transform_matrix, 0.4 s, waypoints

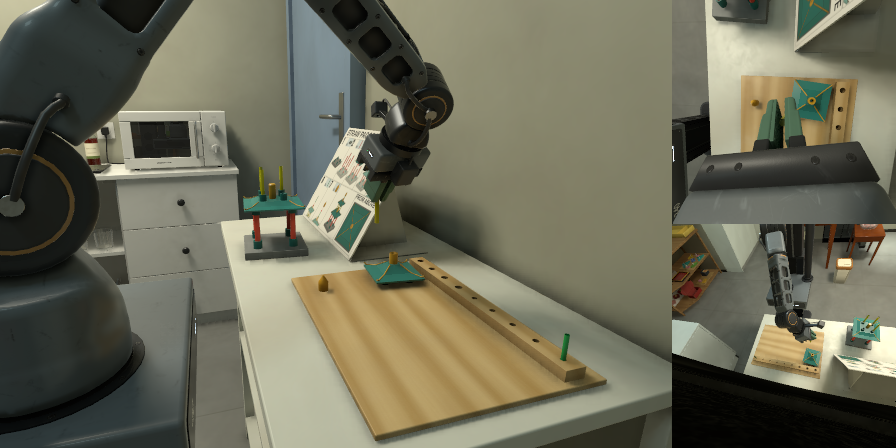R 489 264 185, -12 58 -81, 98 20 1, 7. Base. Camera 211 -394 320, 29 92 -27, 96 -30 0
matrix: -0.167 0.979 -0.115 0.489 0.788 0.203 0.582 0.264 0.593 0.007 -0.805 0.185; gripper: 0.007
base: 0.000 0.000 0.000

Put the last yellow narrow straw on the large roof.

matrix: -0.167 0.979 -0.116 0.425 0.786 0.204 0.584 0.404 0.595 0.006 -0.803 0.213; gripper: 0.000
